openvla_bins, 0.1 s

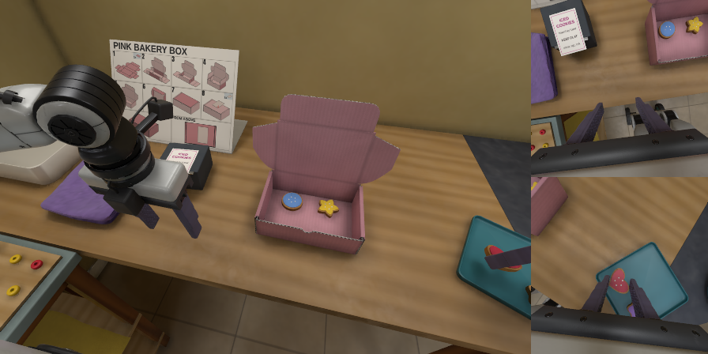R 470 159 480, -5 48 88, 98 -15 14, 46. L -167 87 447, 3 59 80, 97 17 -16, 75. Base. Head 13 46. Camera 1374, 0 -69 -72

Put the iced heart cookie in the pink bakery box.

110 122 130 128 133 134 88 128 128 128 128 128 128 149 128 128 128 128 128
